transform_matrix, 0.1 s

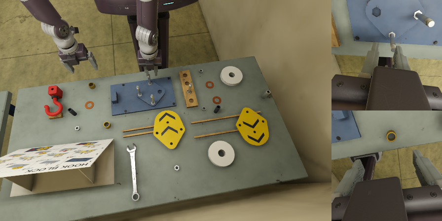R 267 -334 147, 0 0 -100, 0 -100 0, 94. L 320 -39 119, 1 -1 -100, -13 -99 1, 30. Base. Camera 818 -53 816, -39 6 -92, 17 99 0
right matrix: 1.000 0.000 -0.002 0.267 0.000 -1.000 0.002 -0.334 -0.002 -0.002 -1.000 0.147; gripper: 0.094
left matrix: 0.992 -0.125 0.006 0.320 -0.125 -0.992 -0.008 -0.039 0.007 0.007 -1.000 0.119; gripper: 0.030
base: 0.000 0.000 0.000

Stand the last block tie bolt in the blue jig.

right matrix: 1.000 0.000 -0.002 0.267 0.000 -1.000 0.000 -0.334 -0.002 0.000 -1.000 0.147
left matrix: 0.993 -0.117 0.005 0.338 -0.117 -0.993 -0.005 0.003 0.006 0.004 -1.000 0.126
